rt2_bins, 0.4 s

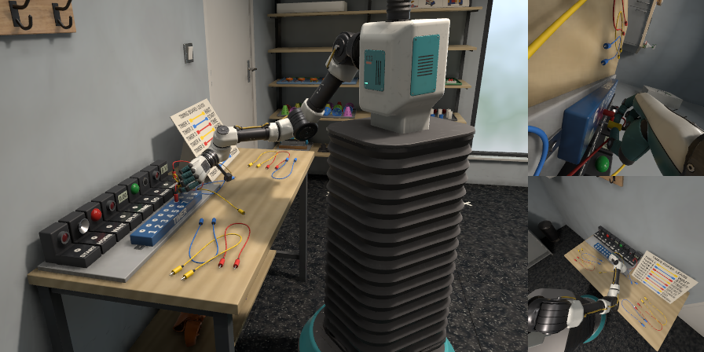R 582 -367 798, 89 -15 -42, 19 98 7, 1, tips 18 34 106, 20 56 108, 7 45 62, -10 43 55, -22 42 50. Base. Camera 878 947 1307, -40 -85 -34, -90 44 -3

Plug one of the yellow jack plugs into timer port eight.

0 128 128 124 128 128 128 255 128 128 128 128 128 128 128 128 128 128 128 128 128 128 128 128 128 128
